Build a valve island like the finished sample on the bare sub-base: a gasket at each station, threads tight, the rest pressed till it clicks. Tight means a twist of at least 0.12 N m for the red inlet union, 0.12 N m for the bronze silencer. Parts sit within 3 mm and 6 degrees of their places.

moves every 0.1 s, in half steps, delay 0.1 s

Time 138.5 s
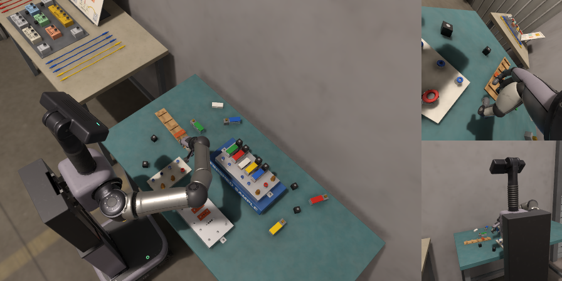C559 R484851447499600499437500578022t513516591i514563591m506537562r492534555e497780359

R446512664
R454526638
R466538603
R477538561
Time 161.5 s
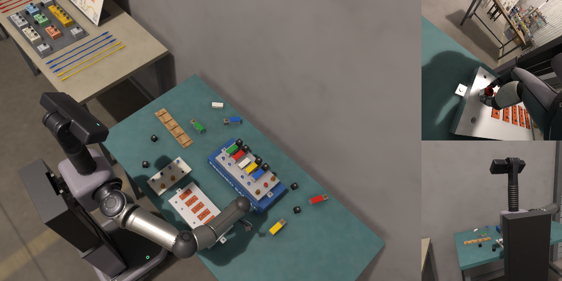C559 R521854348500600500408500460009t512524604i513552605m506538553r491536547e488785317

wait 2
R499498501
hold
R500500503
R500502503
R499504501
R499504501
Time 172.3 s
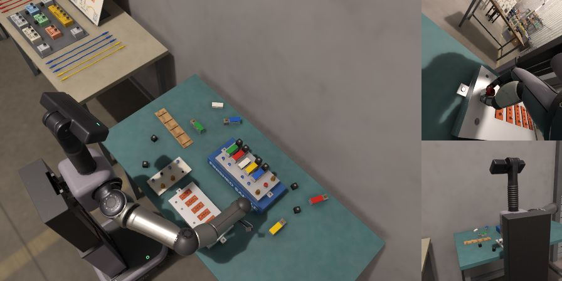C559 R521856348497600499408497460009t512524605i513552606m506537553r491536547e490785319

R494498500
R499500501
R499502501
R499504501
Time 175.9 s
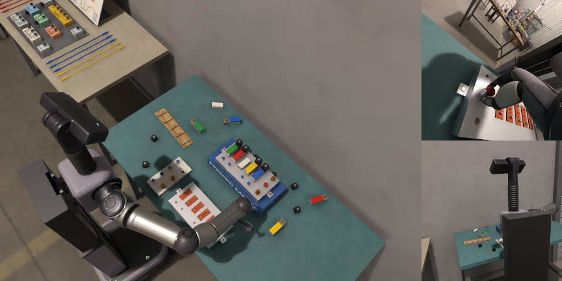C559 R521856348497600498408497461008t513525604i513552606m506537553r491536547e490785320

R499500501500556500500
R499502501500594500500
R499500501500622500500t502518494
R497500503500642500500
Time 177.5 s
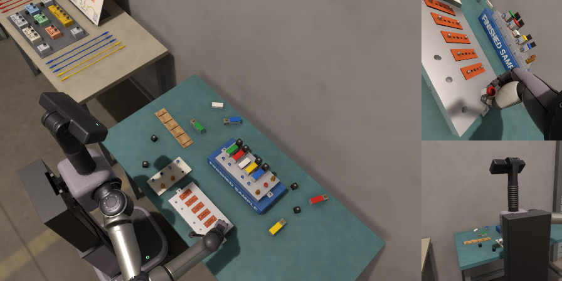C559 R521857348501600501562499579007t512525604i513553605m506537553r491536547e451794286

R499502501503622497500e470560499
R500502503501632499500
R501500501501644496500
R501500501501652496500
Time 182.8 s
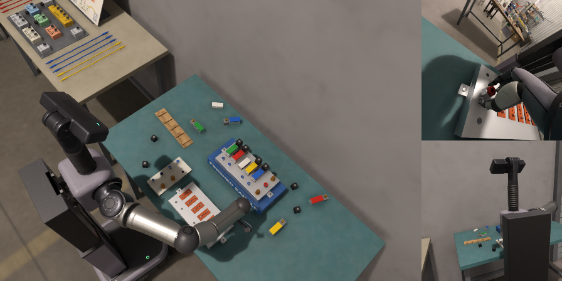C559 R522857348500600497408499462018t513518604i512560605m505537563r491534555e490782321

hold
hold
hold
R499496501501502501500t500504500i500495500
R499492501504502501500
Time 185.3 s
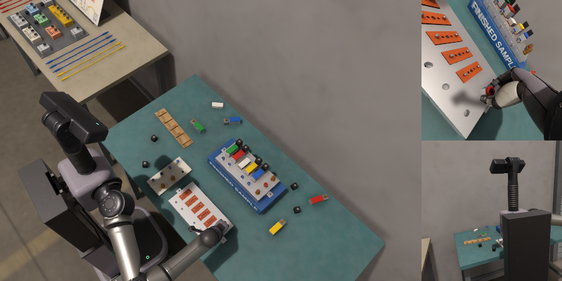C559 R521857348497600498575503566007t512526604i513554606m505537554r491535547e449801286

R499498501498648496500e512550517
R500498503497654494500
R499498504497656494500e589498538
R499500504497656494500
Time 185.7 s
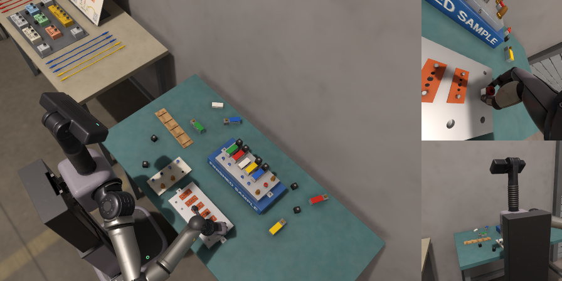C559 R521857348496600500600504495007t512526604i512554606m505537553r491536547e454807289

R499500504497652494500
R499498499494642494500t505515495m500501499r500501500e655334593
R500496494493634496500
R498496493491636497500
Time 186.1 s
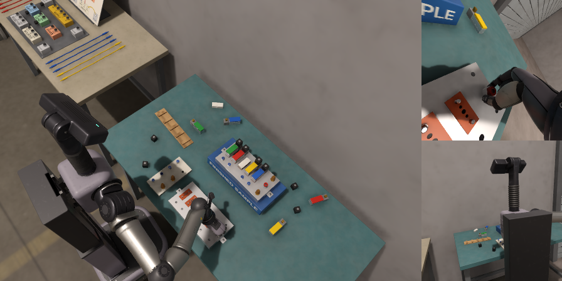C559 R521857349498600502570503428007t512527604i512554606m505538552r491536547e475789300

R500496497493640499500
R499496501494632497500
R499498504496612499500
R499498504499578499500e525492546
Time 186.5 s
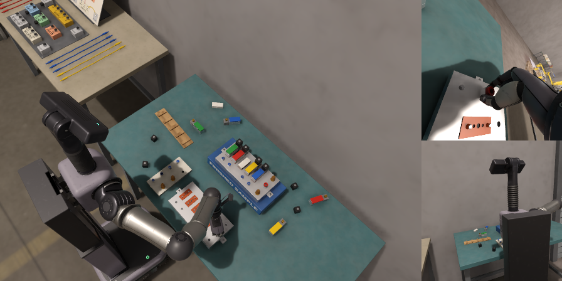C559 R521857348499600500515500401008t514525604i513552606m505538552r491537547e485776314

hold
hold
hold
hold
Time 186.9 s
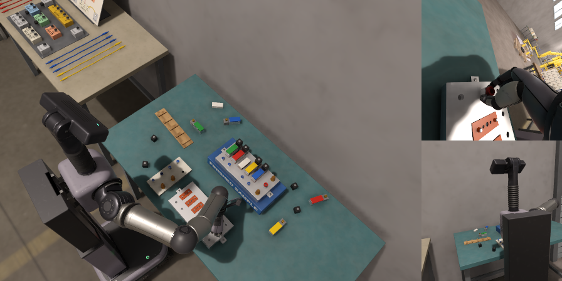C559 R521857348499600500489500401008t514525604i513553606m505538552r491537547e488775319

hold
R500498503497494500500t501511497i502489496
R500498503497486500500t500502500i500498500
R499498501499466499500t500499500i500501500
R499498501500442500500t500497500i500502500e484506468
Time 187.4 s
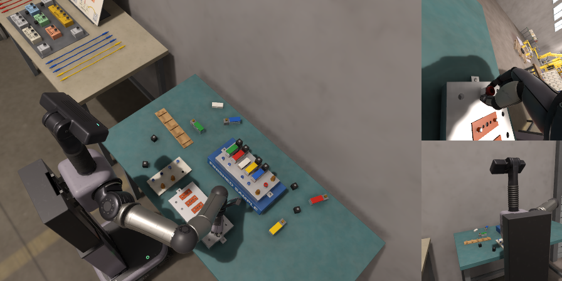C559 R522857348499600499492499400009t513525604i512554606m505538552r491537547e488775319

R499498499501410501500t500496500i500502500
R499498499501384501500t500494500i500506499m500500501r500499501
R497498500501372501500m500497503r500499504e428574393
R496500507501372501500t499496500i500504499m500499507
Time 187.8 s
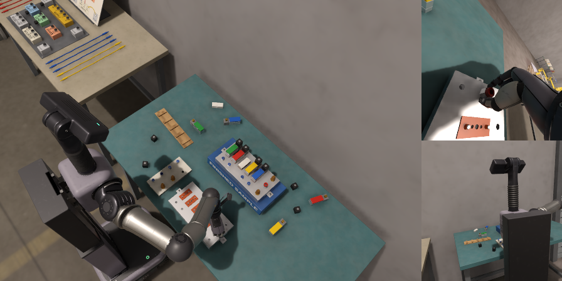C559 R522857348499600500545500411017t514519604i512559605m505537553r491536548e482779309

R495500511503372500500i500501500m500499507r500499504e376674387
R496500510501366499500t499500500m500501506r500499504e354676404
R499498501500358497500m500500504r500499504e344642423
R500494492498352496500t500501500m500500502r500499504
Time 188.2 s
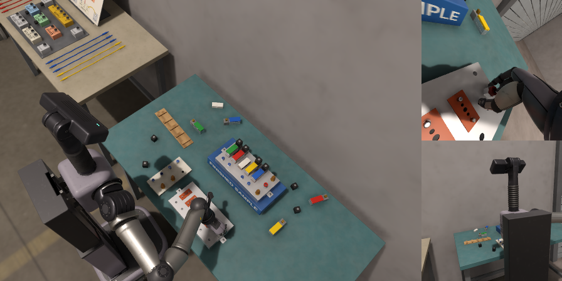C559 R521857350497600501592504460019t513517604i512561605m505537561r491534553e463803293

R501494487497350494500t500501500m500500502
R501494490500350494500
R503496494501354496500e451486478
R503496497503356497500
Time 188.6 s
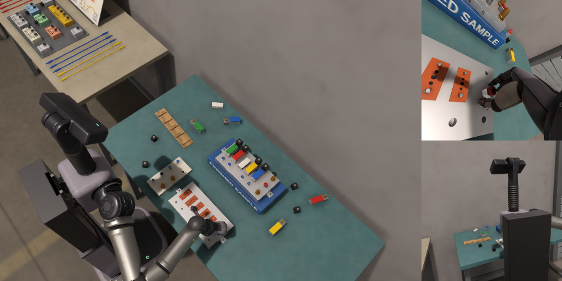C559 R521857349497600499596504527018t513518604i512561605m505536562r491534555e450808288

R506496500504358496500
R504496501504356496500e544482512
R503496503504352498500
R502494504506348500500
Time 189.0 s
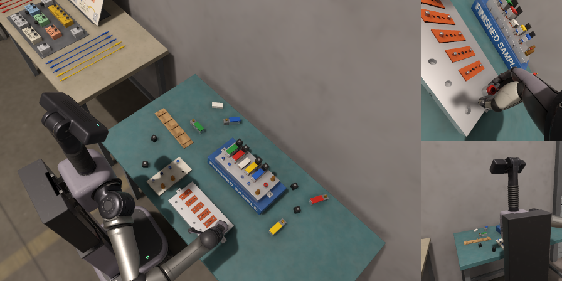C559 R521857348498600497544503590018t513518604i512561605m505536562r491534556e452804288

R500494506506346500500
R500494506506346500500
R502494504504346501500
R501494501504346501500
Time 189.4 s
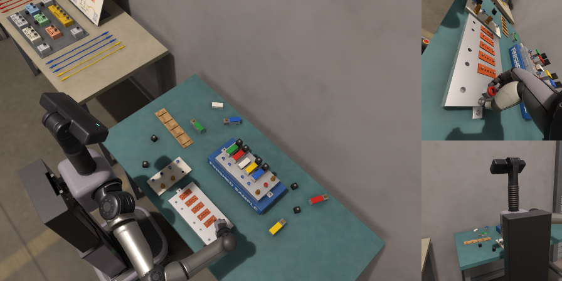C559 R521857348499600498476502597018t513518604i512561605m505536562r491534556e464798293

R501494501504346501500
R500494503503346503500
R499496504503346503500
R499496504501346501500
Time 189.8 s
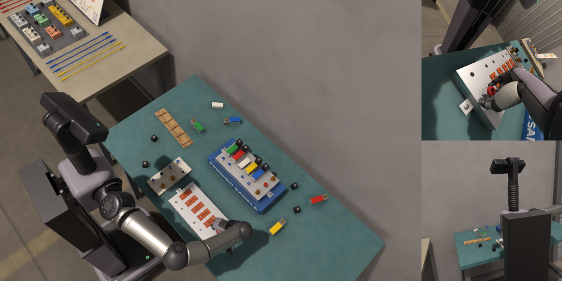C559 R522857348500600499409500541018t513518604i512561605m505536562r491534556e485782312

R499498504501352501500e541480575
R499498501500370503500
R499498501500396503500
R499498501500432503500
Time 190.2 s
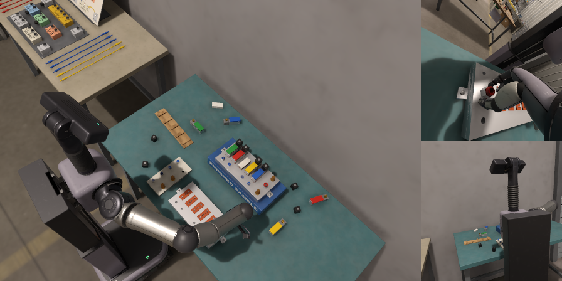C559 R522857348499600499404499472018t513518604i512561605m505536562r491534556e490779322

hold
R499498501
hold
hold
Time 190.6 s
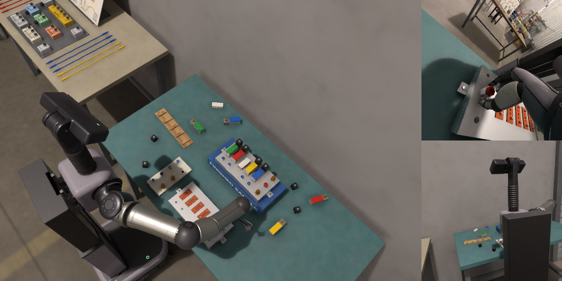C559 R522857348499600499410498457018t513518604i512561605m505536562r491534556e491778323

hold
R499496501500500497500t500504500i500495500
R499494501501500496500
R499494501t500504500i500495500
R499494501501504496500t500504500i501495500
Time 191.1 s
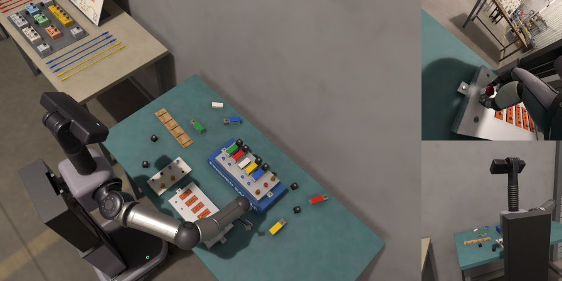C559 R522856348500600499410500457012t513522604i513557605m505536562r491534556e490778323

R499496501501524499500t500504500i501495500
R499498501501550499500i500499500
R499498501500586500500t500503500
R499498501500618500500i500493498
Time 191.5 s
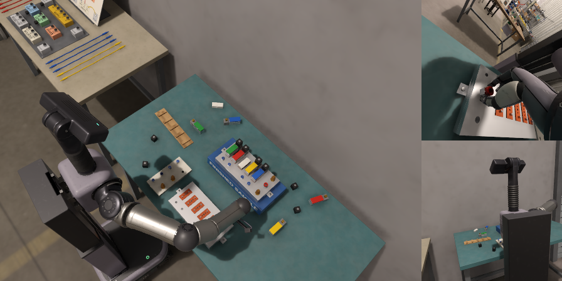C559 R522856349501600500403501475010t513524604i513556606m505537563r491534556e490778321

R497498500500638500500t501509497i502486496m500500498r500500498
R497498500503650500500t502516495i503479493m500500497
R499498499503654500500t502517494i503479493r500500497
R499498501503656500500t502517494m500500497
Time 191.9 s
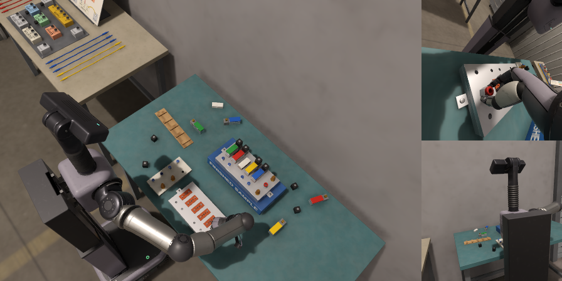C559 R522856348502600499407502538008t512525604i513554605m506537561r491534554e486781314

R499498501503654500500t503517494m500500497r500500498
R497500503503654500500r500500498e375618400
R499500504503654500500m500500497r500500498
R499498501503656500500
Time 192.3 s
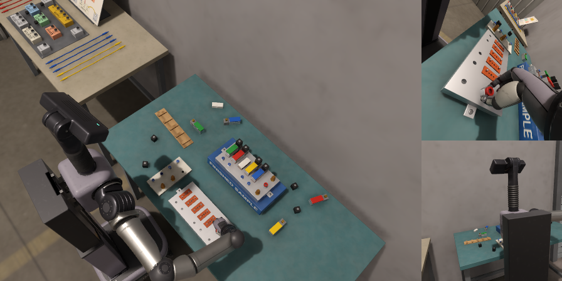C559 R521856348501600499463501593008t512525604i513553606m506537557r491534551e471793297

R500498500501656499500i503482493m500500497r500501498
R499498499503656497500e393542461
R499498499503652497500e413528472
R497498500503648497500t503518494m500501498r500501498e435530485
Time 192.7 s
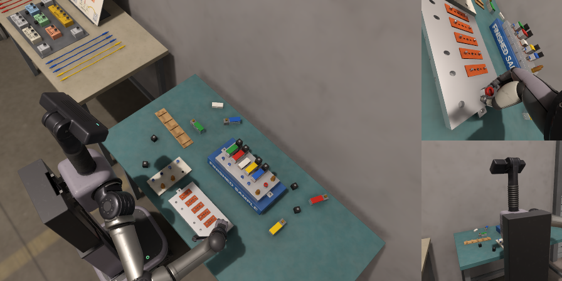C559 R522856348499600498542502591008t512525604i513553606m506537554r491535549e454804289

R499498501503644497500
R497498503501646496500e490532507
R500498503501648496500
R499498504500652494500
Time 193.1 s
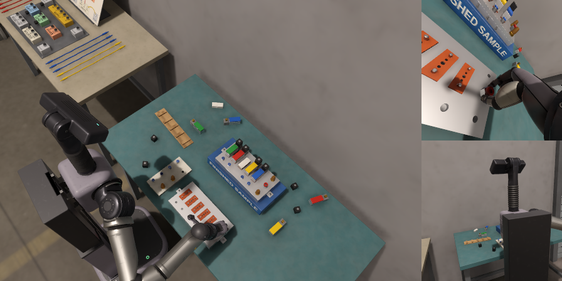C559 R521856348498600499596502528008t512526604i512554606m506538553r491536548e447810288

R500498506500654494500e603478537
R499498507498656496500
R499498504498640496500
R500496497496620496500t507515495r500501499
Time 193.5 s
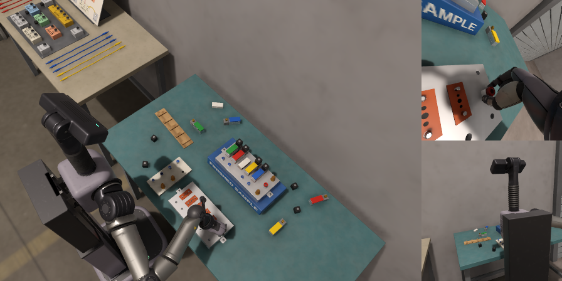C559 R521857349498600502592503460007t509527603i512555606m506538553r491536548e458808292

R501494493493600496500e618324585
R500494492494590497500
R501496496496598499500i504478492
R501496501499616499500
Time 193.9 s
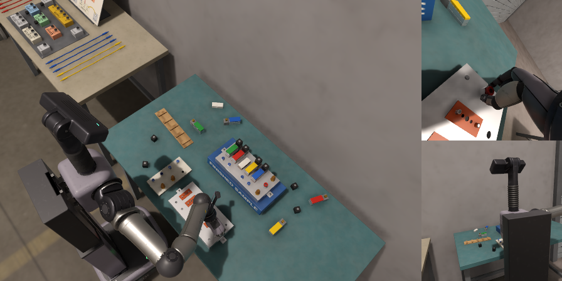C559 R521857348500600500553500415008t514526604i513553606m506538553r491537547e480780306

R500496503499620499500t501517495i503481493
R500496506499610499500
R500496506499580499500
hold
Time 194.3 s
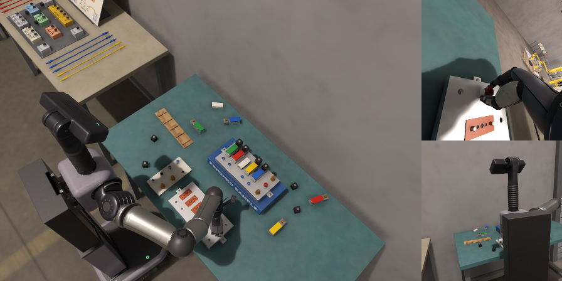C559 R522857348501600500498500400008t513525604i513553606m506538553r491537547e487774318

R499496504500522500500
hold
hold
hold
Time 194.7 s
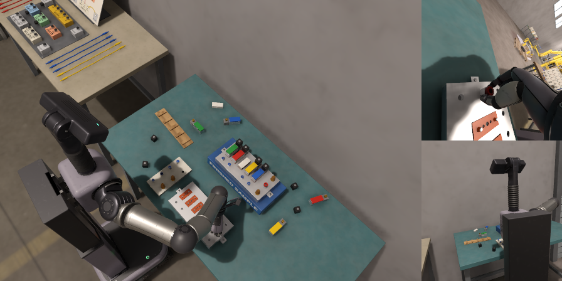C559 R522856348501600500489500401008t513526604i513553606m506538553r491537547e488774319

R499498501499494501500t502515495i503482494
R499498501499484501500t501507498i501492498
R499498501497466500500t500499500i500501500
R499498501499442499500t500498500i500501500e484508468
R500498500499410499500t500497500i500502500
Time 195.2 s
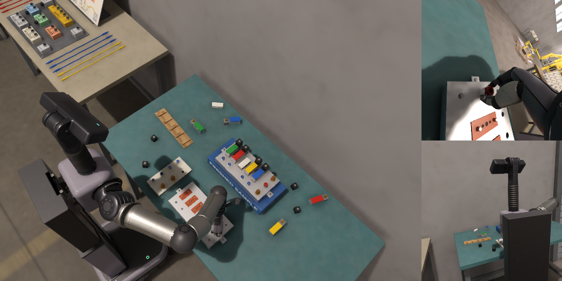C559 R522856348501600499498500400009t513525604i512555606m506538553r491537547e487774318

R499498499500386500500t500496500i500503500
R497498500500384500500t499494500i500505499m500500502r500499503
R496498502500394500500t499494500m500499506r500499504e426598401
R495500509500408500500t498495500m500499507r500499504e414644404
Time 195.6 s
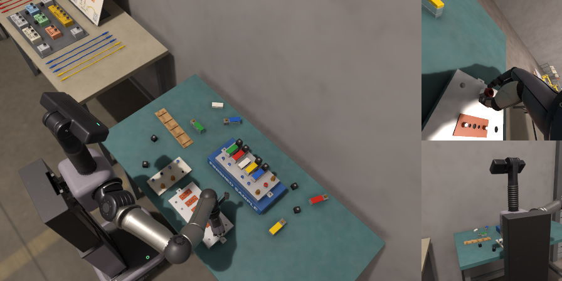C559 R522856348501600500544500410015t514520604i512558606m506538553r491536547e482777309

R496502510500412500500t499498500i500501500m500499506r500499505
R497502509500398500500t500501500m499500504
R499500501499380499500i500499500r500499504
R500496494497364497500m500500502
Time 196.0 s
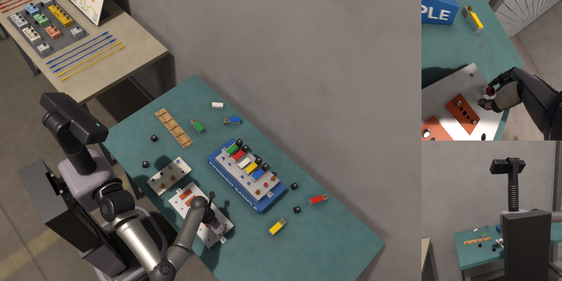C559 R521857350499600501581502442020t512516604i512561605m506536560r491535553e468799296

R500494489497358494500t500501500e370558459
R501494490497354494500m500500501e399524467
R501496493498354493500e436498477
R503496497500354494500
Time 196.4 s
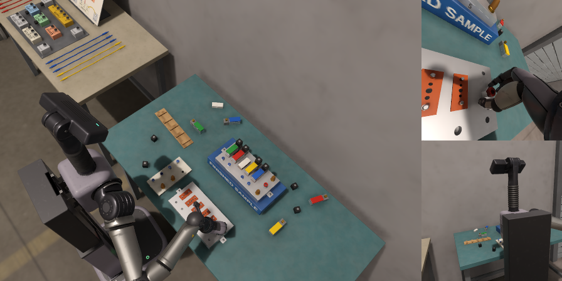C559 R521857349498600500599502510018t513518604i512560605m505536562r491534555e449811289

R504496498501356496500
R504494501501356496500e538470503
R503494503503352497500
R503494506503348497500
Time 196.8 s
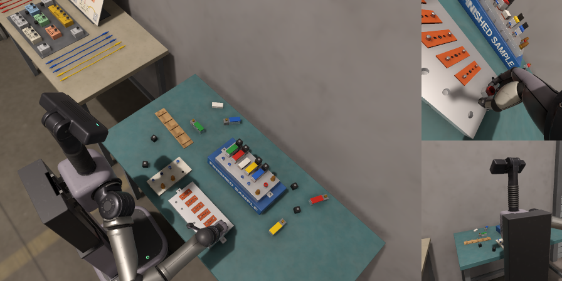C559 R521857348499600498559502581018t513518604i512560605m505536562r491534555e450806288

R500494506503344500500
R500494506503344500500
R502494504503344500500
R501494501503344500500
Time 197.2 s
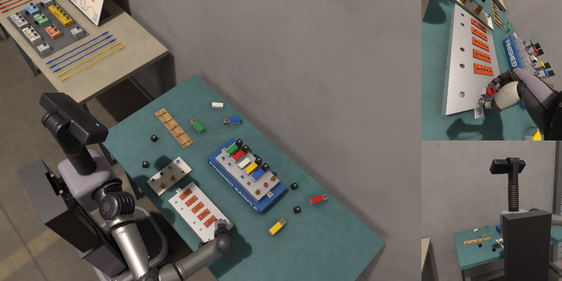C559 R521857348500600498493502600018t513518604i512560605m505536562r491534555e462800292

R501494501503346500500
R501494501500346500500
R500496503500346500500
R499496504499344501500
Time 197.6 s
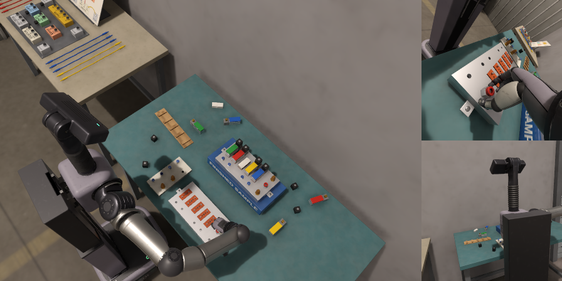C559 R522857348501600499417502556018t513518604i512560605m505536562r491534555e483782310

R499498504500344503500
R497498503497358503500
R497498503499380501500
R499498501499414501500
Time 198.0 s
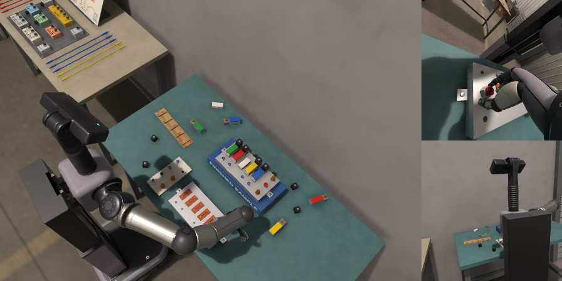C559 R522856348501600500402501480018t513518604i512560605m505536562r491534555e490777322

hold
hold
R499498501500492500500
hold
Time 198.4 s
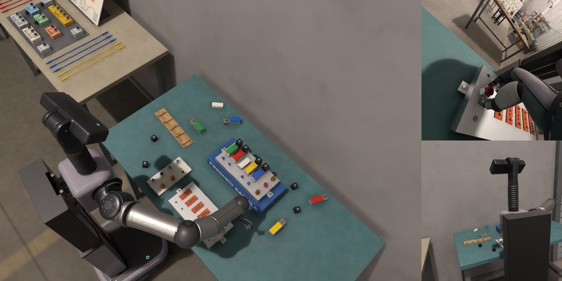C559 R522856348501600500412500453018t513518604i512560605m505536562r491534555e491776324

hold
hold
R497498500t500505500i500495500
hold
Ri500495500
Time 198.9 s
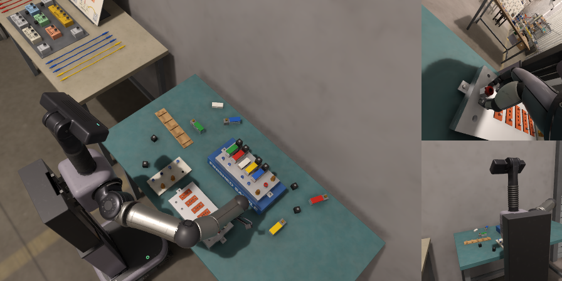C559 R522856349501600500412500453015t513520604i512558605m505536562r491534555e491776324

Rt500504500i500495500
R497498500t500504500i501495500
Rt500504500i500499500
Rt500501499i500497499
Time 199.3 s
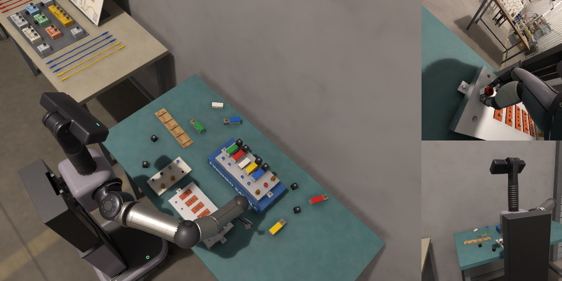C559 R522856348501600500412500453010t513524605i513555606m505536562r491534555e490776324

Rt500508498i501490497m500500499r500500499
Rt501514495i502483494m500500497r500500498
Rt502518494i504481493
Ri503482493m500500497r500500498
Rm500500497r500500498
R499498501500514500500r500500498
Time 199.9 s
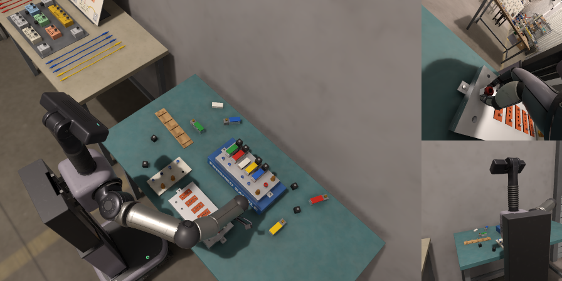C559 R521856348501600500412500453007t513525604i514553605m505536559r491534553e490776323

R499498501500538500500m500500497r500500498
R499498501500572500500
R499498501501604499500i503482494m500500497r500500498e485522461
R499498501501626499500
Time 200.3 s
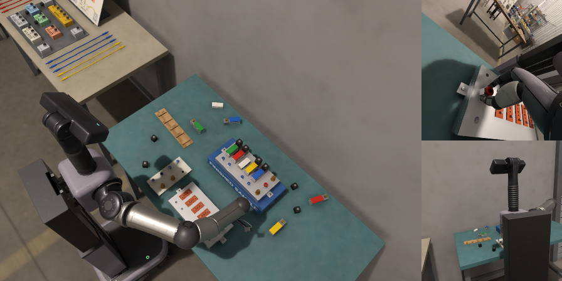C559 R521856348501600500406500466007t513525604i513553605m505537556r491534551e490776323

R497498500501640499500
R500498500500646500500m500501498r500501498
R499498501501648501500
R499500501501648501500
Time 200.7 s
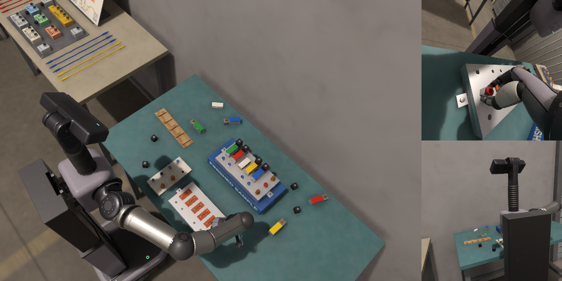C559 R521856348502600499406502533007t512525604i513553605m505537554r491534549e485780313

R499500501503648500500e389610388
R497500503503648500500r500501499
R499500501503650500500
R499498501501650499500
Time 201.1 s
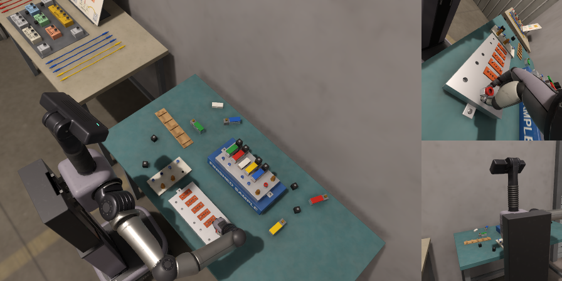C559 R521857348501600499464501593008t512525604i513553605m505538553r491536547e466798294

R499498501501650499500
R500498500503638497500e400544465
R500498500503618497500
R499498501503584497500
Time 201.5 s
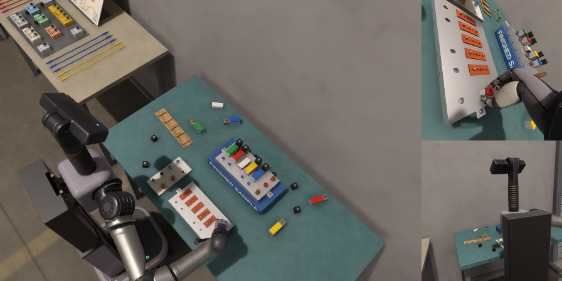C559 R521857348500600499538501593008t512525604i513553605m505538552r491536547e451807288

R499498501503550497500
hold
Rt504518494
hold
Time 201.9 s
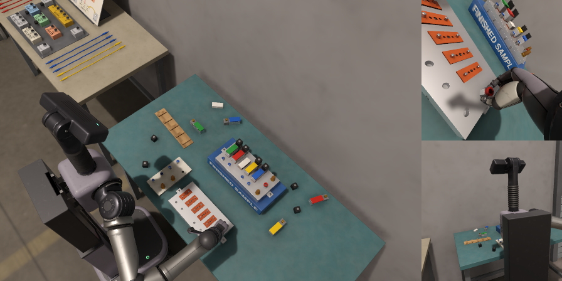C559 R521856348501600500563499578008t512525604i513553605m505538552r491536547e447807287

hold
Rt504517495i503483494
R499498501500494500500t501508498i501492498
R499498501499486501500t499500500i500501500
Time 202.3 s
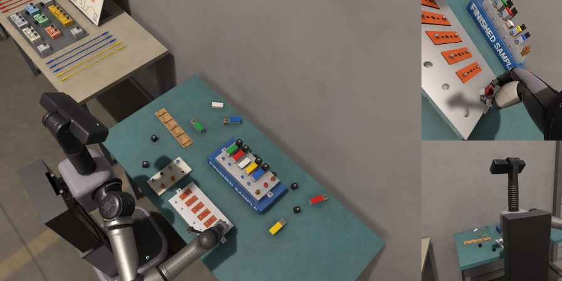C559 R521856348501600500563499578008t513525604i513553605m505538552r491536547e447807287

R499498501497466500500t500498500i500501500
R499500501497444500500t500497500i500502500
R499500501499418499500t500496500i500503500e544490515
R499500501500398500500t500495500i500505500m500499502r500499502
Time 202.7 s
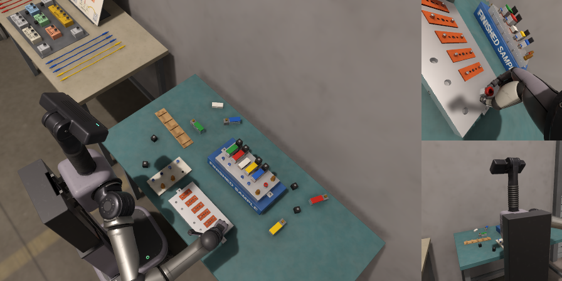C559 R521856348501600499552500585011t513523604i512556606m505538552r491536547e449806287

R500498503500386500500i500505499m500500505r500499504
R500496503500382500500i500503499m500500506r500499504
R500496503500390500500i500501500m500500506r500499505
R501496501500406500500m500500505r500499504
